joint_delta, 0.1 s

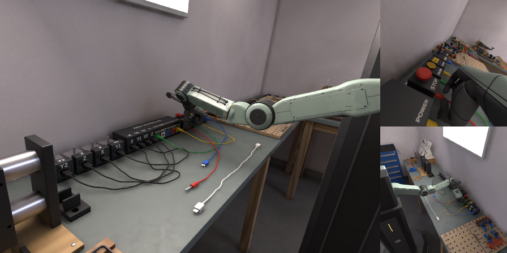R joints 89 58 42 -41 -93 92, -52 -756 30, -7 -16 -99, -100 6 7, 6, tips 19 39 128, 24 75 130, 8 53 78, -14 51 70. Torso joints 468. Base. Camera 888 -149 425, -79 -51 -33, -57 82 9

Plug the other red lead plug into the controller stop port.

R502463590499464439502t502498501i500501500m500498509r500499507 B500500500
